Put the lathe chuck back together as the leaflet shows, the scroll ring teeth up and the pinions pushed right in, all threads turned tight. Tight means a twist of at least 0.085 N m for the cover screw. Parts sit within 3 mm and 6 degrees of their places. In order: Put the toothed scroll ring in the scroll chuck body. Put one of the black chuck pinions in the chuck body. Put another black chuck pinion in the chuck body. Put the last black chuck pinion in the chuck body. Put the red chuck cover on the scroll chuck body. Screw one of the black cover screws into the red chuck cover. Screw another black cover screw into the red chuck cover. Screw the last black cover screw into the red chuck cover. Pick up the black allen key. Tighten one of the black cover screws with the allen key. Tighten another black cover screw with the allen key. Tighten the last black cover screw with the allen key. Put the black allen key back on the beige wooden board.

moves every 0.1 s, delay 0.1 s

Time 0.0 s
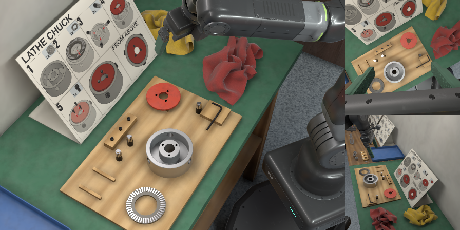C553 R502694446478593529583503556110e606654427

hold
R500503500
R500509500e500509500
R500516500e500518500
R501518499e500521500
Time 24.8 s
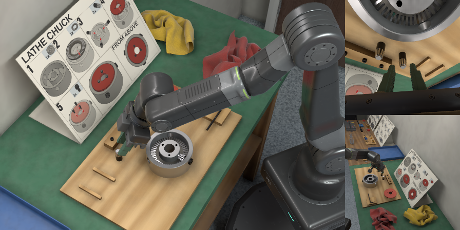C553 R463772426456590494514500401028e566668422

R492516498
R495510498
R499505499
R500502500
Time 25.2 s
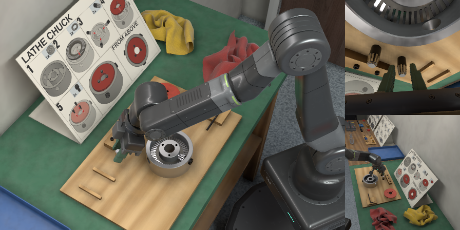C553 R459778425457590494514500401028e559670421

hold
hold
R501499500500500500487
hold
hold
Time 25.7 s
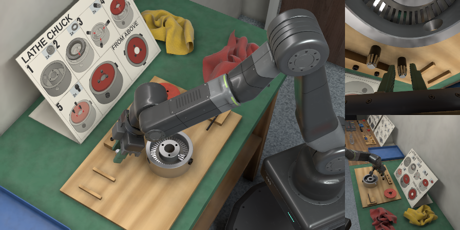C553 R459779425457590494514500401028e559670421

hold
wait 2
R500499500501500497500
R498499500502499492500
R496500499502499488500
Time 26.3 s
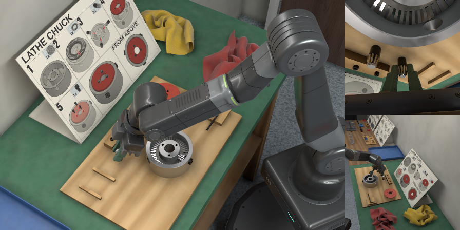C553 R459779425458591494514500401017e558671421

R495500499502500485500
R495501499502500482500
R494502499503500481500
R494504499503500483500
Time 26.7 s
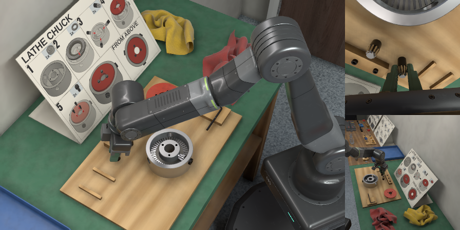C553 R457779425475597496515500401017e549675420

R494506498502500486500
R494507499501500492500
R495508499
R497508499
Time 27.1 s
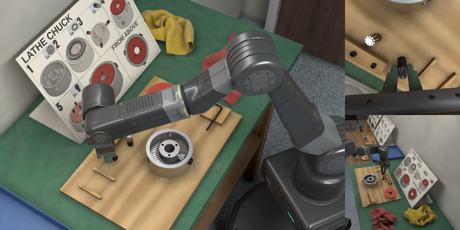C553 R454780424499600500515500401018e538682419

R499507500500500500508
R500506500
hold
hold
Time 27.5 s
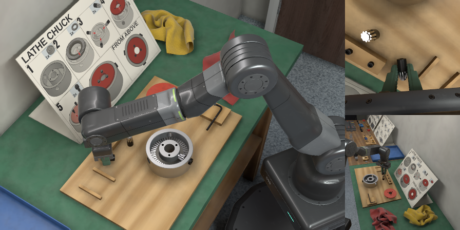C553 R452782424500600500515500401018e536684418

hold
hold
hold
hold
hold
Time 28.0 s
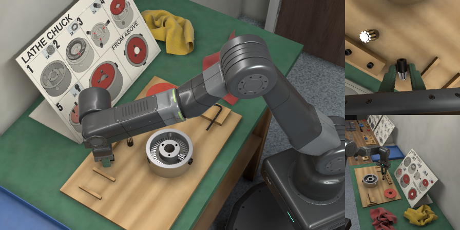C553 R452783424500600500515500401025e536684418

hold
R502498500
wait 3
R507500500500501500500
R514499501
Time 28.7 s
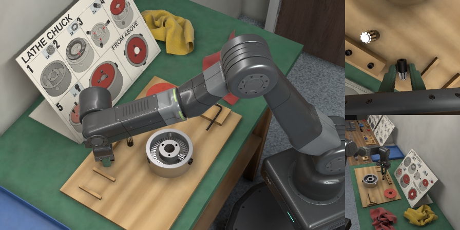C553 R453783424500600500515500401025e536684418

R516498502
R513499502
R509500501
hold
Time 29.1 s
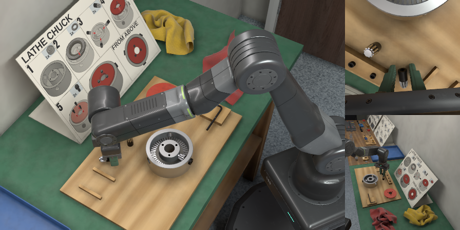C553 R458783425500600500514500401025e540681419

R502499500
R501499500500500500475
hold
hold
hold
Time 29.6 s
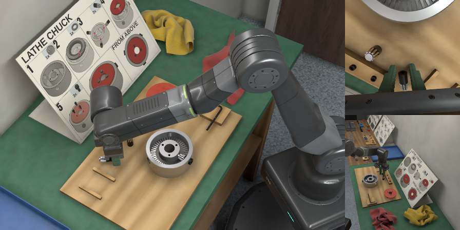C553 R459783425500600500514500401025e541680419

hold
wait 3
R502494499500507500500
R503489497500516501500
R505489495500529501500
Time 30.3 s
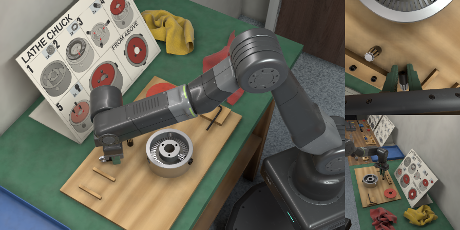C553 R459782425500600500510500401017e541680419

R506493493499541500500
R506495492499547500500
R507496491500548500500
R507497491500548500500
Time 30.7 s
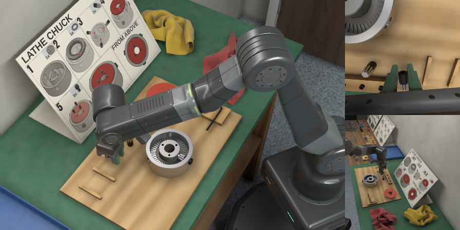C553 R461779423500600500464500407017e544678418

R507497492499548500500
R507497492499549500500
R507496492500549500500
R507496491500549500500
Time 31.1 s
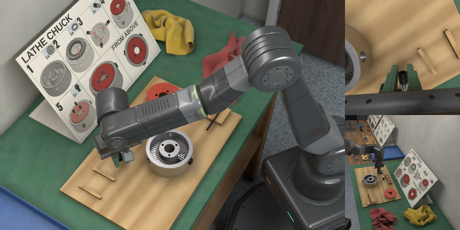C553 R463778419500600500411500454017e546677417

R507496491500549500500
R507497492500549500500
R507497492500548500500
R507497492500547500500
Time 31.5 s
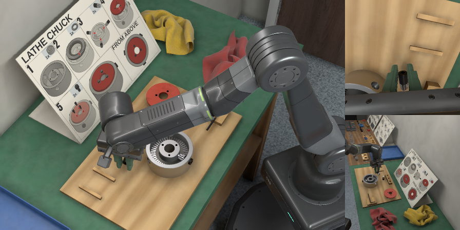C553 R466777415500600500406500535017e549676416

R507497493500545500500
R508497497500534501500
R509498500500520501500
R507498501500510500500
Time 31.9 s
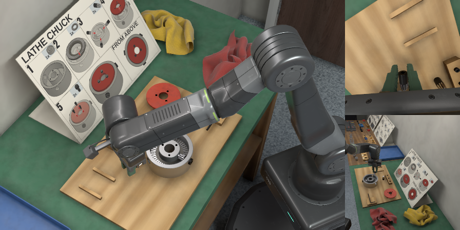C553 R469776412500600500441500581017e552674415

R503499500
hold
R501499500500500500500
hold
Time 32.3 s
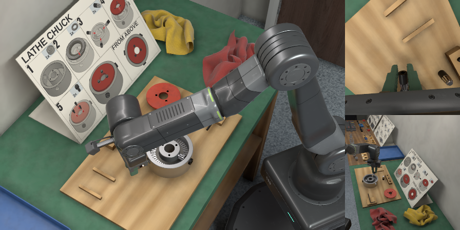C553 R470776412500600500452500588017e553674415

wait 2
R502499501
R504500502
R505500502
R506499502
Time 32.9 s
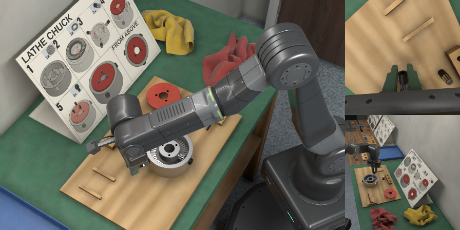C553 R471776413500600500453500588017e553673415

R506499503
R506499503
R506499503
R506499503
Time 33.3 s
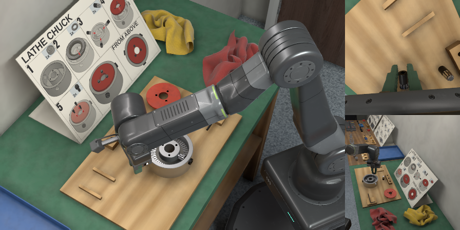C553 R473776414500600500453500588017e555673416

R506499503
R506499503
R506499503
R506499503
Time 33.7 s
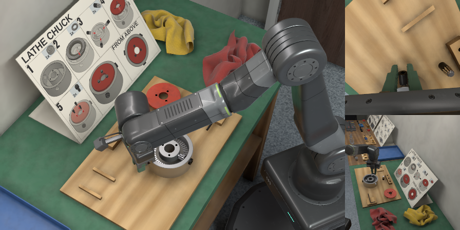C553 R475776415500600500453500588017e557672417

R506499502
R506499502
R506499503
R506499503
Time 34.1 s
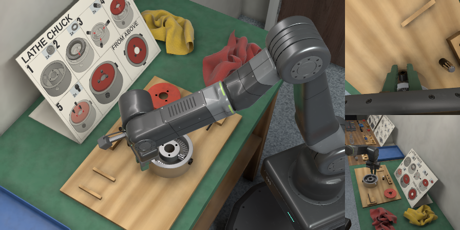C553 R477776416500600500453500588017e558671417

R505499502
hold
hold
R501499500500500500500
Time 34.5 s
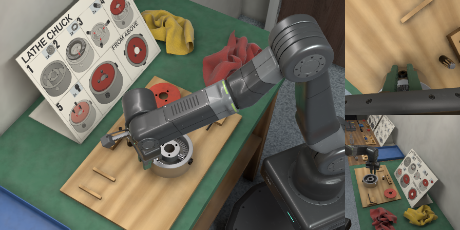C553 R479776417499600500453500588017e560670418

hold
hold
hold
R501499500500500500511
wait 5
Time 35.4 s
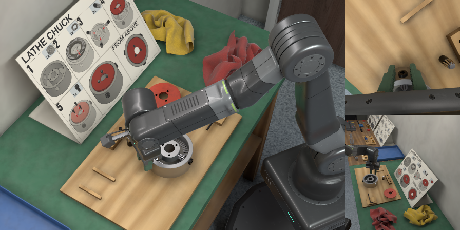C553 R479776417499600500453500588028e559670418

R501496500
R500487499
R498479500500493501500
R496478505501477503500
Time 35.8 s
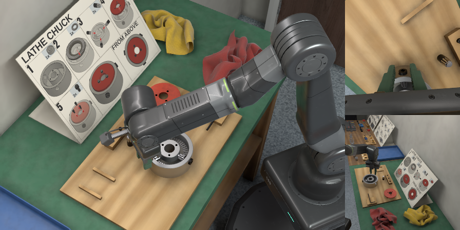C553 R478772417499600500451500587028e560670418

R495482509502463506500
R496488512503456508500
R497494513505453508500
R497496514507452508500
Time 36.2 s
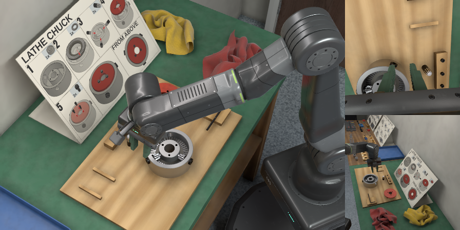C553 R476766421490599500413491548028e565668420

R497497514509452508500
R498498514510452508500
R498499513511452507500
R497499513513453507500
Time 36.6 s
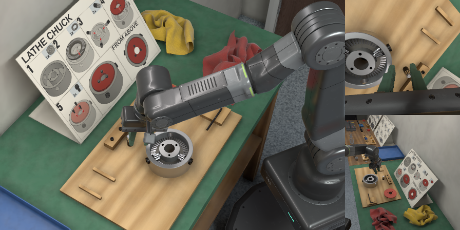C553 R475765427477597502405478477028e570666422

R497499513515453508500
R498499514516453508500
R498499514517455507500
R497500513518457506500
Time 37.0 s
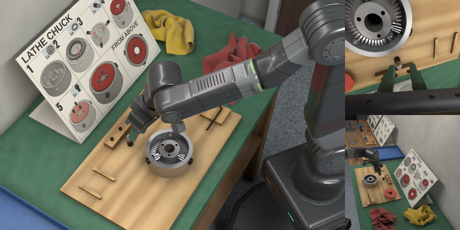C553 R473765433465594502447482417028e574665424

R497504511517463506500
R498509507511477504500
R498510503505489502500
R499507501502496500500
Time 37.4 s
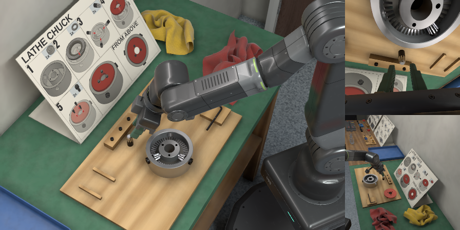C553 R472767437457590503490499401028e575665425

R500502500501499500500
hold
hold
R498505500
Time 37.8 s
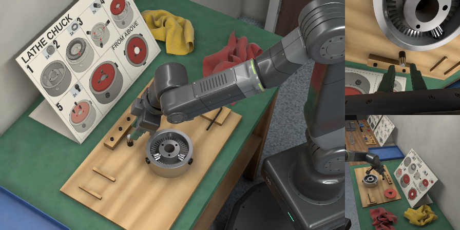C553 R471769437457590503492500400028e573665425

R494512500
R491518501
R490519501
R493516500
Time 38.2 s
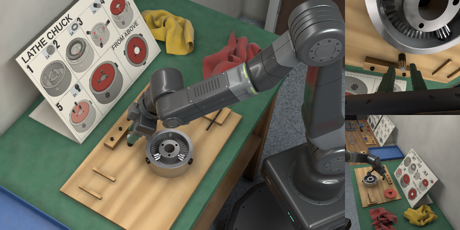C553 R468774437457590503492500400028e569667424

R496510500
R498505500
R499502500
hold
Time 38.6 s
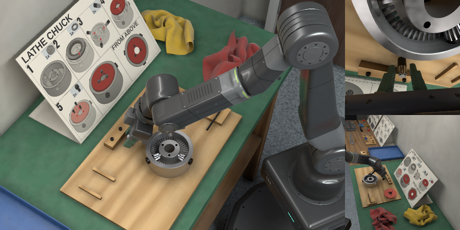C553 R466779437457590503492500400028e563668424

hold
R501499500500500500487
hold
hold
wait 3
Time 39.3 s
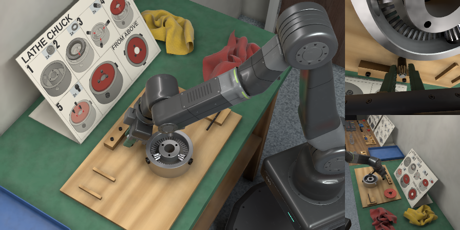C553 R466779437457590503492500400018e563669424

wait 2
R506494503500501500500
R513490508500502500500
R525492517500504500500
R535497525500506500500
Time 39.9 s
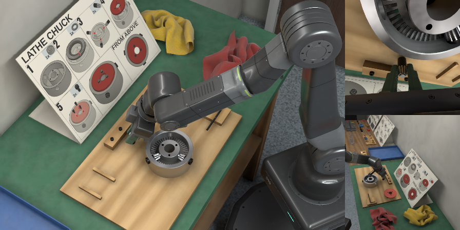C553 R468777438457590504491500400017e566667425

R538499527500507501500
R535500524500507500500
R524504515500505500500
R512508507500502499500
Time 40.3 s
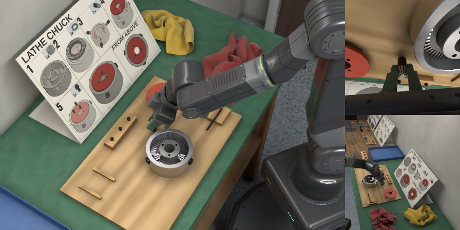C553 R482776449457590507482499402017e577664427

R503506503500501496500
R498502501499501492500
R495500501498500488500
R494501501497500485500
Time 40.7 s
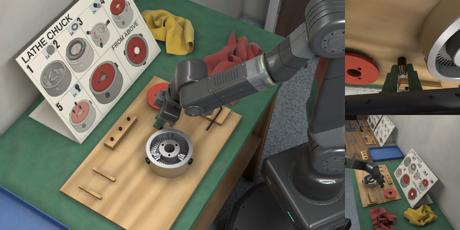C553 R486779452463592508479500402017e575665428

R494501501496500483500
R494502501496500482500
R493504501497500483500
R493506501497500486500
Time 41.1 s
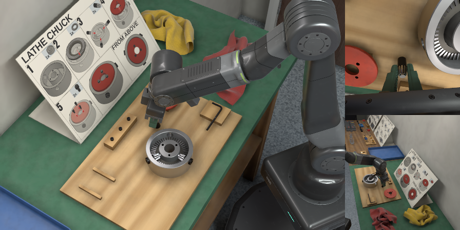C553 R484779452483598504479500402017e564668429

R494507501498500492500
R495508501
R497508501
R499507500500500500507
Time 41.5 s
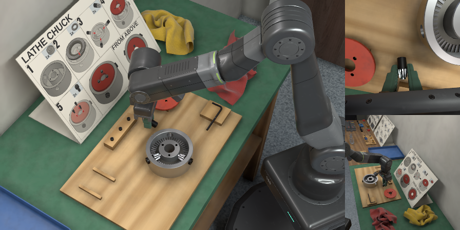C553 R480781453500600500479500402018e555672430

R500504500
hold
hold
hold
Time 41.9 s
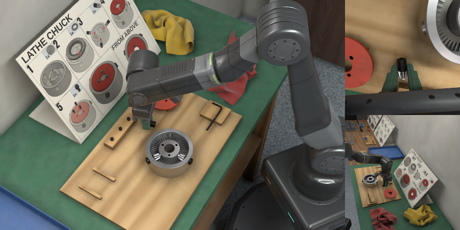C553 R479783453500600500479500402025e553673431

hold
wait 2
R508499498500499500500
R515499497
R516499497
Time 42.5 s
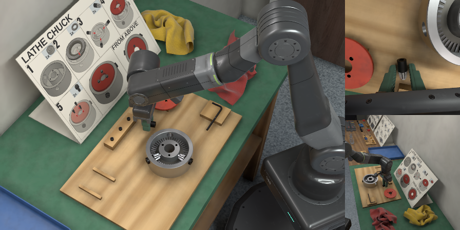C553 R480783453500600500479500402025e554672431

R514499497500499500500
R509499498
R504499499
hold
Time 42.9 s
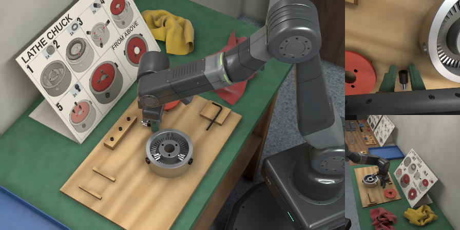C553 R486783452500600500481500402025e558671430

R501500499500500500475
hold
hold
R501499500
hold
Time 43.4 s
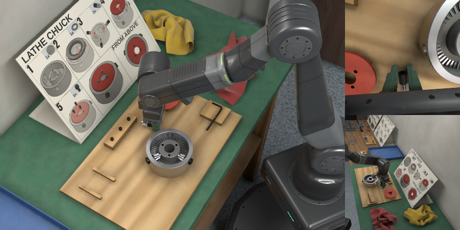C553 R486783452500600500481500402017e558671430

hold
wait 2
R502493500500493501500
R504488501500484501500
R507489502500470500500
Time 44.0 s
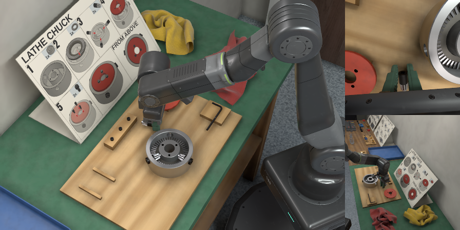C553 R486782452500600500485500401017e559670430

R509492503501458500500
R511494503501452500500
R511495503500451500500
R511495503500451500500
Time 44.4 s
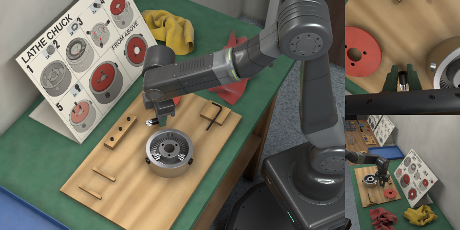C553 R490778453500600500540500409017e564668430

R511495503501450500500
R511495503501451500500
R510496502500454500500
R507496499500465500500
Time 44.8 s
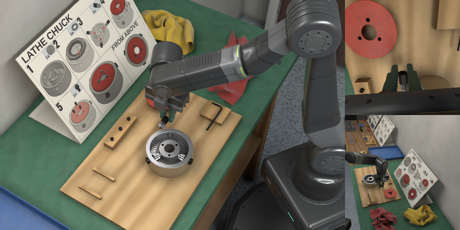C553 R494777455500600500592500460017e568667430

R504497495500479500500
R502499495500490500500
R502499497500496500500
R501499499
